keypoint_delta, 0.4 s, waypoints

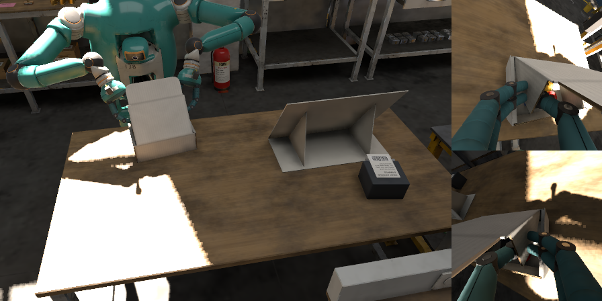R -345 768 1056, 53 74 -41, -83 35 -44, 0, tips 0 -8 145, 12 8 146, -12 7 146. L -158 771 1126, -16 74 -65, -92 -36 -18, 0, tips 0 10 146, 12 -5 146, -12 -6 147. Base. Camera 902, 0 66 75, 100 0 0

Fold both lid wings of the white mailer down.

R501507499501500504502500503t500515493i500488496m500490495 L502504500496500501496500500t500485493i500508497m500513494 B500500500
